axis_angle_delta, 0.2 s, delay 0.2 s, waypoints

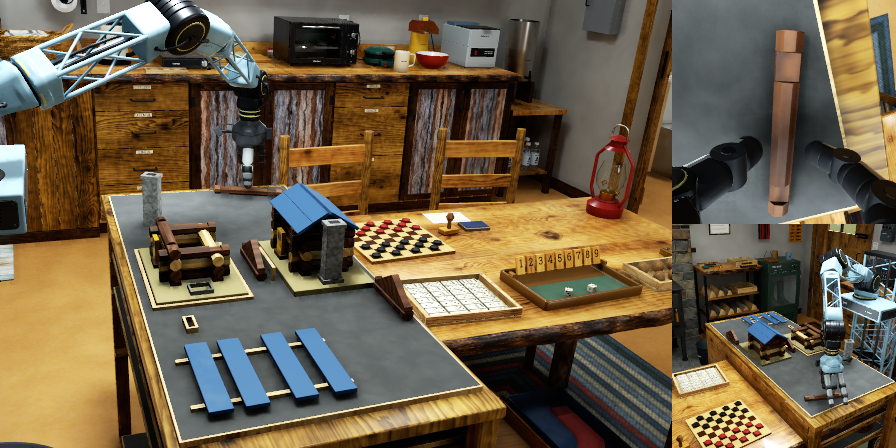R 766 478 927, 1 1 -100, 33 94 1, 36, tips 0 -31 176, 30 125 157, 0 28 178, -30 123 159. Camera 226 -1469 1564, 37 86 -36, 93 -37 7

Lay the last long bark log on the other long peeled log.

position: 0.0 -0.1 -1.4; rotation: -0.12 0.13 -0.98 0.7; gripper: 3.5; thumb: 0.0 0.0 0.0; index: 0.0 0.0 0.0; middle: 0.0 0.0 0.0; ring: 0.0 0.2 -0.2
